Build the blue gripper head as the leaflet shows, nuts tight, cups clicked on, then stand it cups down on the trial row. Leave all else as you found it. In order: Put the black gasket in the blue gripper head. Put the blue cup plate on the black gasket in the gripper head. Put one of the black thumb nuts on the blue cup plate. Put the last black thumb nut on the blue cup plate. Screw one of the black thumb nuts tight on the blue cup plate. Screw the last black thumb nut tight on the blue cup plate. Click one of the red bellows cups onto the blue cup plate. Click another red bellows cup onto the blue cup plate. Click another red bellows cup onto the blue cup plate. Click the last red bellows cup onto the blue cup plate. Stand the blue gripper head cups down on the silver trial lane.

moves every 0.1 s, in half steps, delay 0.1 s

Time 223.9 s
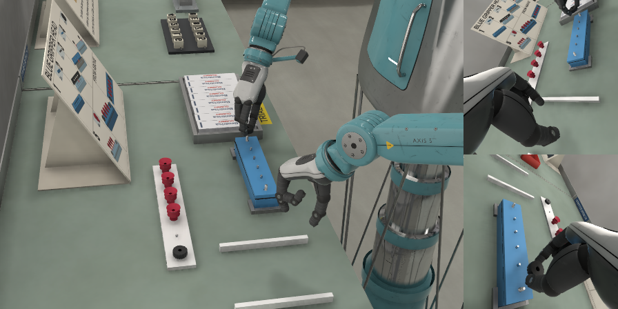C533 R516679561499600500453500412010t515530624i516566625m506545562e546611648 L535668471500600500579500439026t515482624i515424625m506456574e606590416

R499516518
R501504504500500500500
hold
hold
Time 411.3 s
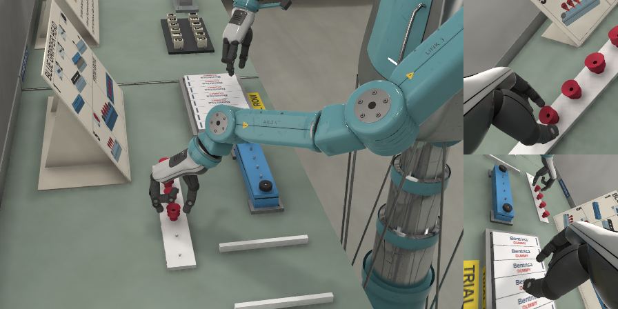C533 R509668613500600500448500415020t515522624i516571625m506543574e565582675 L479692503500600500600500501020t515477624i515428625m507457575e562620467

Lt500496500i500505500
Lt500496500i500505500
Lt500496500i500505500
Lt500498499i500503499
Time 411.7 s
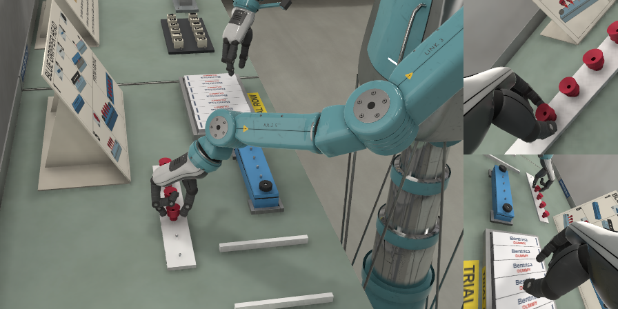C533 R509668613500600500448500415020t515522624i516571625m506543574e565582675 L479694503500600500600500501012t515472624i515434626m507457575e562620468

Lt500491497i501509497m500500498
Lt501485495i502516495m500500497
Lt501482495i503517495
Li503517495m500500497
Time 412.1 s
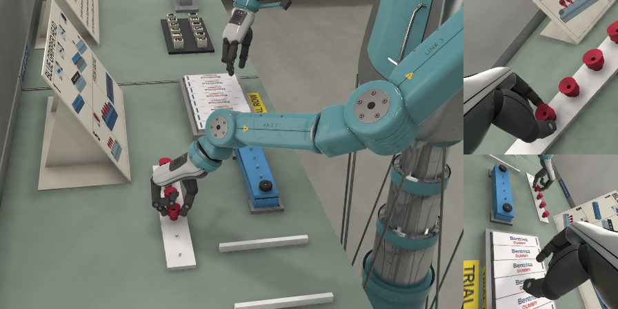C533 R509668613500600500448500415020t515522624i516571625m506543574e565582675 L479694503500600500600500501010t515471624i515436625m507457573e562620468

L500482502m500500497
L502452502m500500497
L511430507m500500497
L524426513
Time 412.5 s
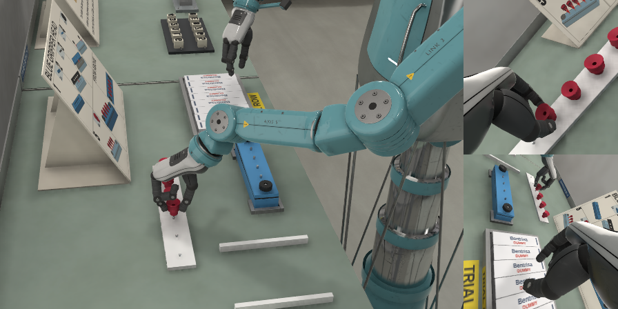C533 R509668613500600500448500415020t515522624i516571625m506543574e565582675 L479689503500600500600500501009t515470624i516436625m507457570e562620466

L544438526m500500497
L568456539500500498500
L588474550t502483495m500500497e528516480
L595490556e529520490
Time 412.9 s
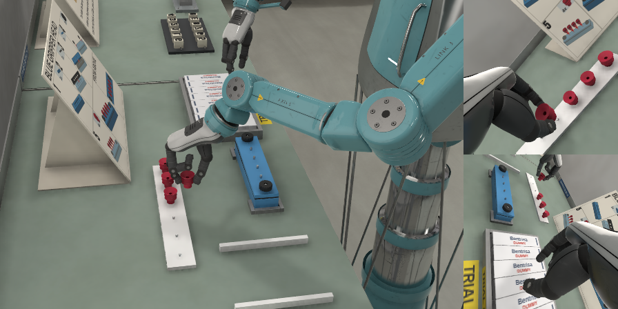C533 R509668613500600500448500415020t515522624i516571625m506543574e565582675 L488677508499600500600501501009t515470624i516436625m507456566e566620459

L597500557e530526500
L599502559m500499498e531530508
L595506556e530530514
L588514552e531530518
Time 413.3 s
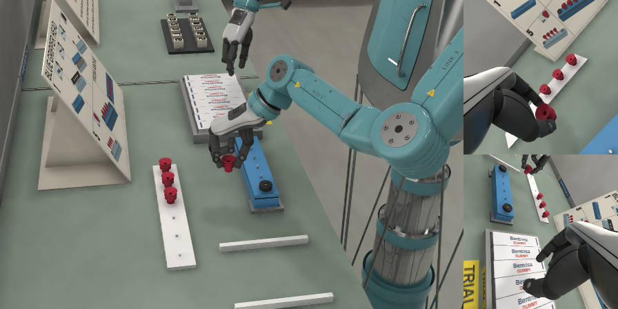C533 R509668613500600500448500415020t515522624i516571625m506543574e565582675 L508675520500600500600500501009t515470624i516436625m507456564e572625458

L566526541
R500500500 L538536523
L513534506
L504518501
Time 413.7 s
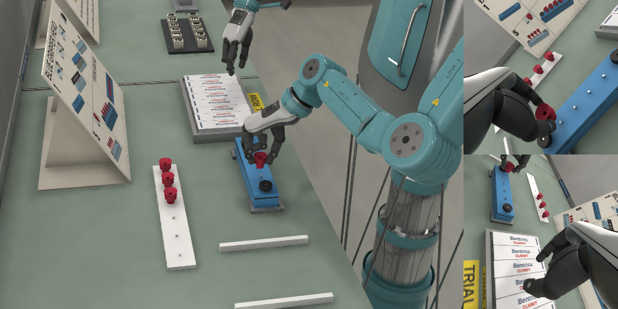C533 R509668613500600500448500415020t515522624i516571625m506543574e565582675 L522680528500600500600500501009t515470624i516436625m507455563e578630462

hold
hold
L500500500
L498504500
L498508498
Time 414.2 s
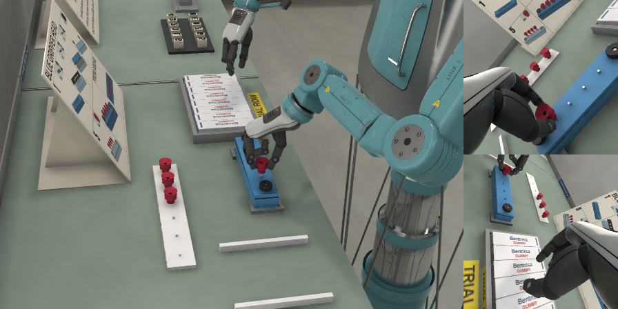C533 R509668613500600500448500415020t515522624i516571625m506543574e565582675 L522682528500600500600500501009t515470624i516436625m507455563e579631462

L500510500
L502510500
L500510500
L500512500
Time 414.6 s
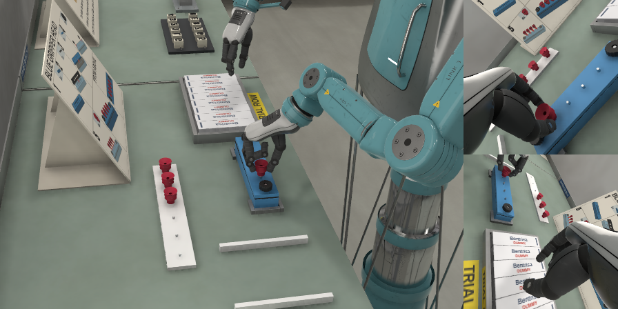C533 R509668613500600500448500415020t515522624i516571625m506543574e565582675 L522684528500600500600500501009t515470624i516436625m507455563e579631462

L500512500
L500510500
L500506500
L500500500
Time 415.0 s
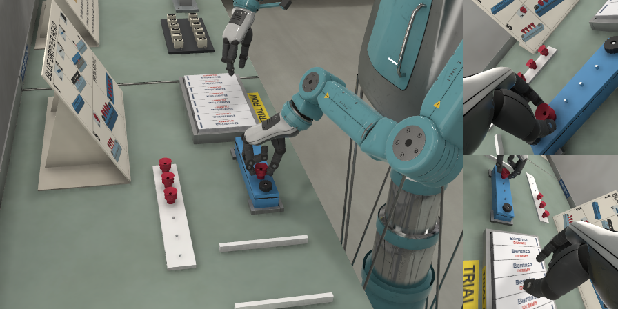C533 R509668613500600500448500415020t515522624i516571625m506543574e565582675 L522686528500600500600500501009t515470624i516436625m507455563e580631463

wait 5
Lt502486496i502513496
Lt501495499i501505499
Lt500501500i500499500
Lt500501500i500499500
Lt500501500i500498500
Lt500502500i500498500
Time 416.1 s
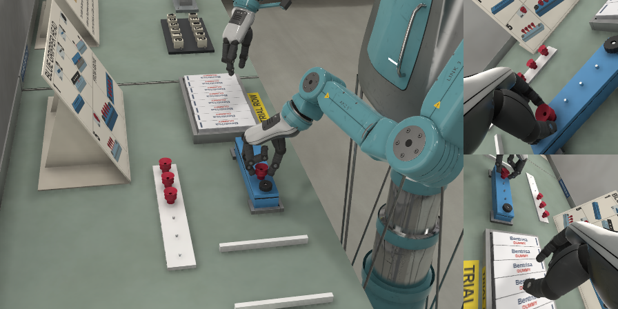C533 R509668613500600500448500415020t515522624i516571625m506543574e565582675 L522686528500600500600500501013t515473624i516434625m507456563e580632463

Lt500505500i500495500m500500501
Lm500501505
Lt500503500m500500506
Lm499500506
L500496500t500502500i499498500m499500506
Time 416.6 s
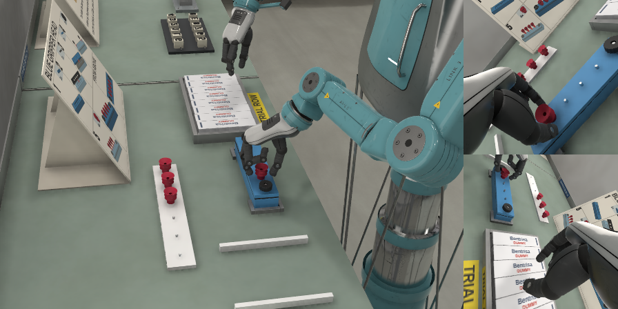C533 R509668613500600500448500415020t515522624i516571625m506543574e565582675 L522686528500600500600500501019t515477624i516429625m507456568e580632463

L498474498t500503500i499497500m500501505
L490450497
L464448491i500499500m500500502
L437460484
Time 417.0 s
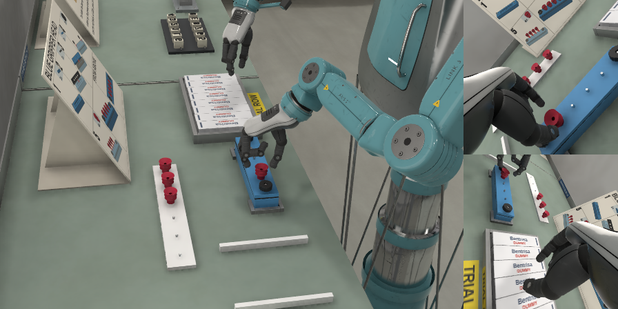C533 R509668613500600500448500415020t515522624i516571625m506543574e565582675 L521679528500600500600500501023t515480624i515426625m507457573e578631462

L416478479
L406490477e456470506
L404498475e455468510
L404500475
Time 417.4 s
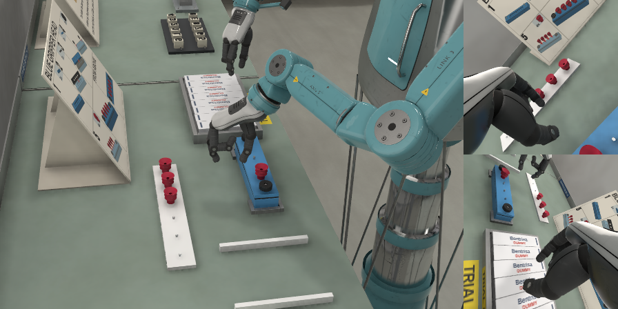C533 R509668613500600500448500415020t515522624i516571625m506543574e565582675 L503675523501600500600499501023t515480624i515426626m506457574e571626463

L404502475
L404502477
L418518479
L437534484
